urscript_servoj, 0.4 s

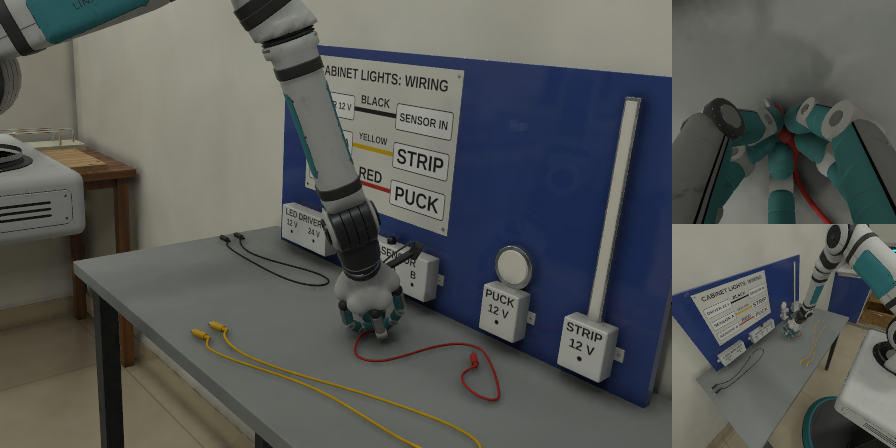R joints 27 55 104 -89 -25 -137, 625 -168 818, 49 22 -84, -77 -34 -54, 13, tips 0 -14 146, 14 -4 147, 11 10 145, -10 10 145, -13 -4 147. Torso joints 752. Base. Camera -113 -912 1301, 62 73 -29, 77 -64 5
servoj([0.4707, 0.9516, 1.8141, -1.5578, -0.4355, -2.3902])
rq_move(234)
set_thumb([0.000, -0.014, 0.146])
set_index([0.014, -0.004, 0.147])
set_middle([0.011, 0.010, 0.145])
set_ring([-0.010, 0.010, 0.145])
set_little([-0.013, -0.004, 0.147])
set_torso([0.752])
set_base([0.000, 0.000, 0.0000])

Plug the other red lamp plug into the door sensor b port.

servoj([0.4724, 0.9559, 1.8144, -1.5518, -0.4359, -2.3984])
rq_move(255)
set_thumb([0.000, -0.004, 0.141])
set_index([-0.001, 0.000, 0.138])
set_middle([0.000, 0.000, 0.138])
set_ring([0.001, -0.001, 0.138])
set_little([0.001, 0.000, 0.138])
